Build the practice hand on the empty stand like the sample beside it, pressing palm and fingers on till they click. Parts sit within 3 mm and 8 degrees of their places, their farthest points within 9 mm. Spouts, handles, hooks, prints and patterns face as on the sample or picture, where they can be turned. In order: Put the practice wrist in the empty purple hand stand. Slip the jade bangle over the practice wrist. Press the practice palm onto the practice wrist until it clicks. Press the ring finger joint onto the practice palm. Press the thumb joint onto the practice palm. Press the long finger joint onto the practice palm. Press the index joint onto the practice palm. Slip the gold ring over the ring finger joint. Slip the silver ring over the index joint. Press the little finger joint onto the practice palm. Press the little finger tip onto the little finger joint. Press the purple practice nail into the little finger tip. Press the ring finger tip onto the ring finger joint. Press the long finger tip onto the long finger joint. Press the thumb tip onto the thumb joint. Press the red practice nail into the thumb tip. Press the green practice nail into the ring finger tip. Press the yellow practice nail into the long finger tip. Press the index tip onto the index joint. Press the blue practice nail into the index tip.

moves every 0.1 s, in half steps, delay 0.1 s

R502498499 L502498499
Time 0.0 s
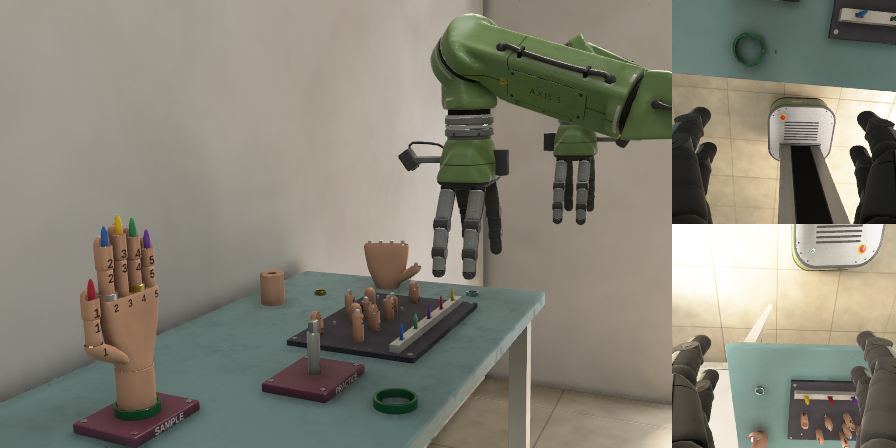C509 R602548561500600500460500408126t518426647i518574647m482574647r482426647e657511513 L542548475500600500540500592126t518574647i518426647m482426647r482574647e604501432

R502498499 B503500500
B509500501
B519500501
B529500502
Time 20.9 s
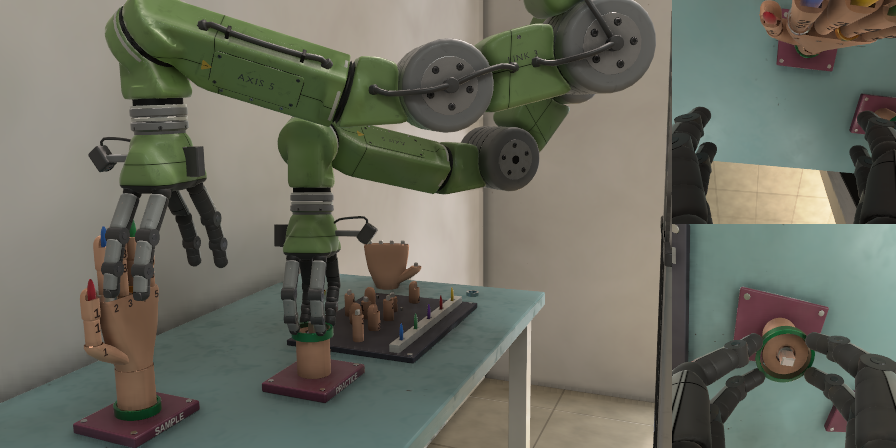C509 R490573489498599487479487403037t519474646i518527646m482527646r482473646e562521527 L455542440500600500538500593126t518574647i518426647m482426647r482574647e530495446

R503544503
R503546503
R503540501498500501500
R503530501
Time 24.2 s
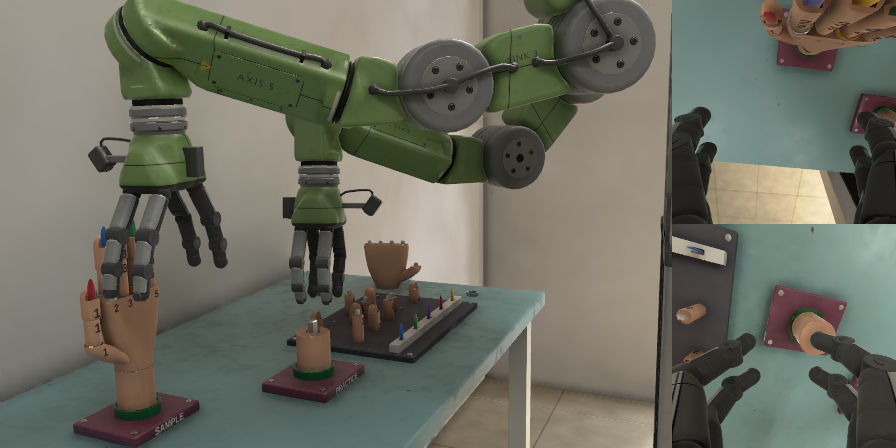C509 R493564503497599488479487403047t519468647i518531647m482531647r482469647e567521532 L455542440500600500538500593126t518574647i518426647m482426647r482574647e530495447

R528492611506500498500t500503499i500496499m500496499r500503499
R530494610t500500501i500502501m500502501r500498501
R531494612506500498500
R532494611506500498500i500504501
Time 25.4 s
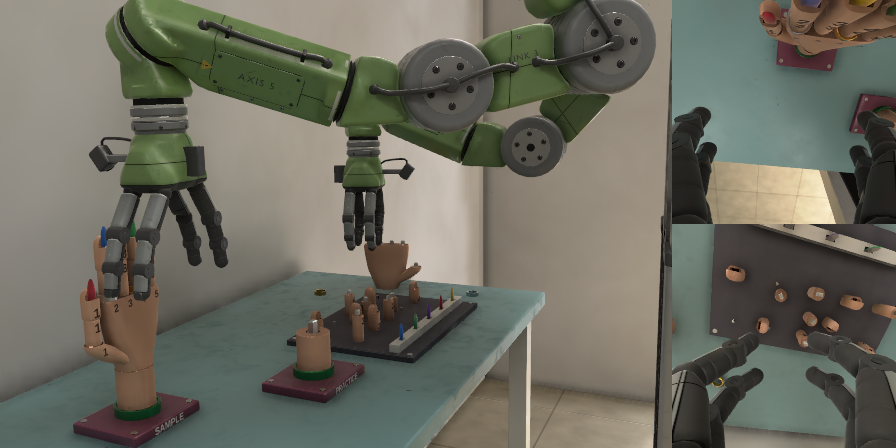C509 R512559571499600494478494403042t519471647i518529647m482529647r482471647e581518545 L455542440500600500538500593126t518574647i518426647m482426647r482574647e530495446

R532504610506500498500
R531506612
R530508610506502498500
R527508607506502500500
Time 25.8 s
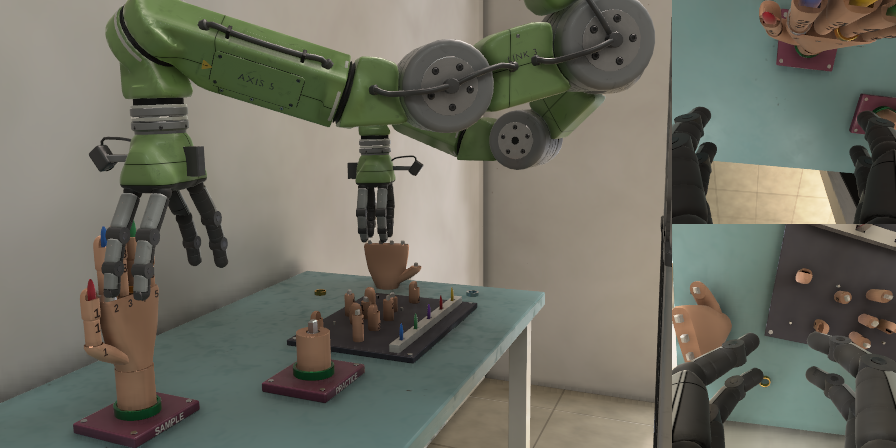C509 R518560594500600496478496403042t519471647i518529647m482529647r482471647e578515551 L455542440500600500538500593126t518574647i518426647m482426647r482574647e530495446

R526508599506500500500
R522508581
R516506554
R507502529
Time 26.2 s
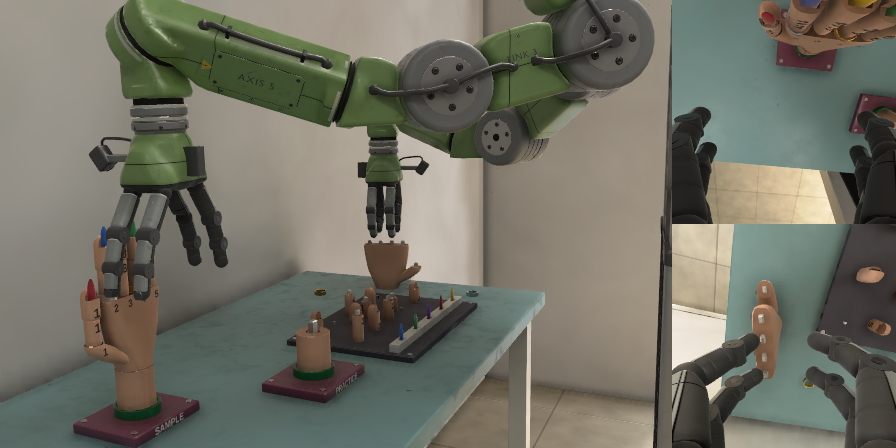C509 R523562614500600499478499403042t519471647i518529647m482529647r482471647e575514559 L455542440500600500538500593126t518574647i518426647m482426647r482574647e530495446

R504500511
R503498501502500499500
R502498499
hold
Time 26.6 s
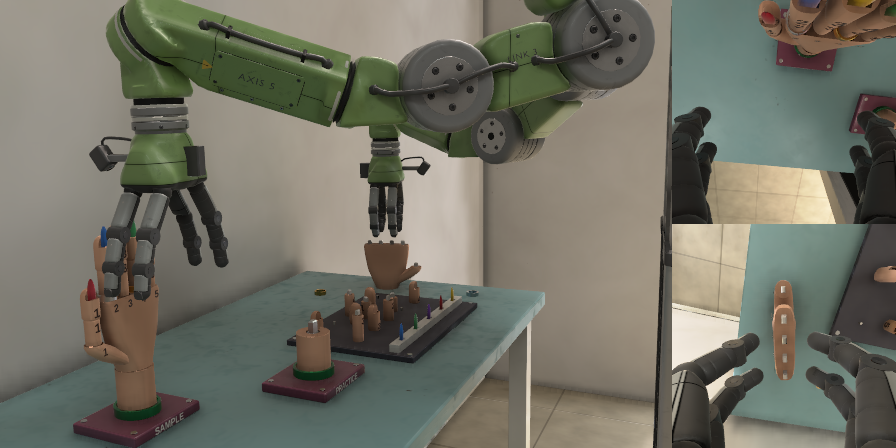C509 R524563618500600499478499403042t519471647i518529647m482529647r482471647e574514561 L455542440500600500538500593126t518574647i518426647m482426647r482574647e530495446

R502504499
R500514500
R499526498
R499538498500502500500
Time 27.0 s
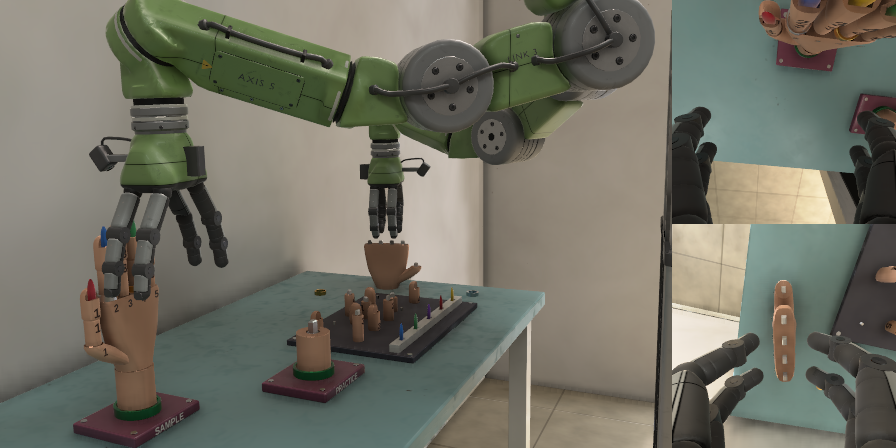C509 R524564618500600500478500403042t519471647i518529647m482529647r482471647e574515561 L455542440500600500538500593126t518574647i518426647m482426647r482574647e530495446

R499542498
R500542500
R502534499
R502524499
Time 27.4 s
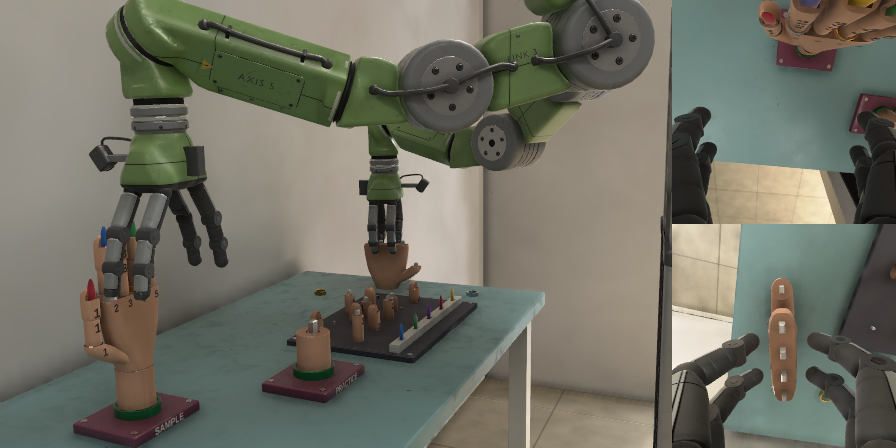C509 R523573618500600500477500403042t519471647i518529647m482529647r482471647e574517561 L455542440500600500538500593126t518574647i518426647m482426647r482574647e530495446

R502514499
R502504499
hold
Rt500504500i500497500m500496500r500503500
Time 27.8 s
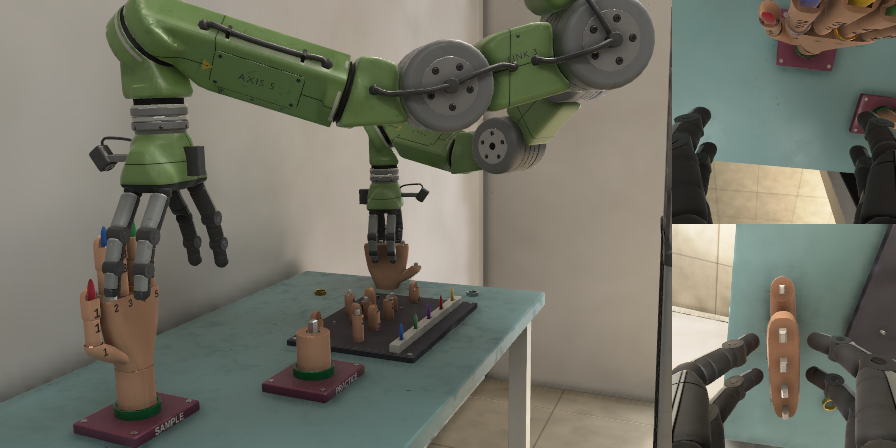C509 R523576618500600500477500403042t519471647i518529647m482529647r482471647e574518560 L455542440500600500538500593126t518574647i518426647m482426647r482574647e530495446

Rt500506500i500495500m500494500r500505500
Ri500495500r500505500
Rt500506500i500495500m500494500r500505500
Rt500506500i500495500m500494500r500505500
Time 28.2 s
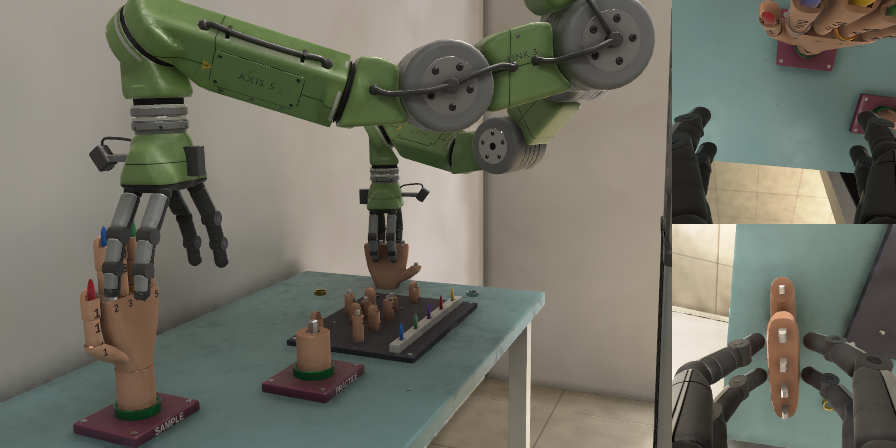C509 R523576618500600500477500403032t519476647i518525647m482524647r482476647e574518560 L455542440500600500538500593126t518574647i518426647m482426647r482574647e530495446

Rt500506500i500495500m500494500r500505500
Rt500506500i500495500m500494500r500505500
Rt500502500i500499500m500498500r500501500
Rt499518492i500475489m500474488r500525489
